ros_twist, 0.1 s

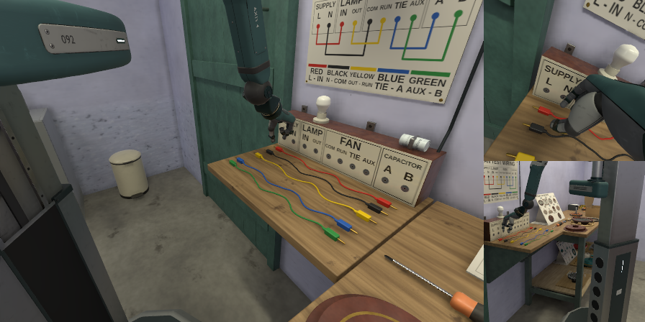R 487 434 71, -6 32 -95, 93 36 6, 17, tips 15 24 124, 16 69 126, 6 43 74. Base. Camera 339 -325 368, 2 89 -45, 100 -3 -2

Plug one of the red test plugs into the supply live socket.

twist: {linear: {x: 0.009, y: 0.063, z: -0.063}, angular: {x: 0.00, y: 0.16, z: -0.04}}
gripper: {position: 0.018}
thumb: {thumb_x: 0.000, thumb_y: 0.000, thumb_z: 0.000}
index: {index_x: 0.000, index_y: 0.000, index_z: 0.000}
middle: {middle_x: 0.000, middle_y: 0.000, middle_z: 0.000}
cmd_vel: {linear: {x: 0.000, y: 0.000}, angular: {z: 0.00}}
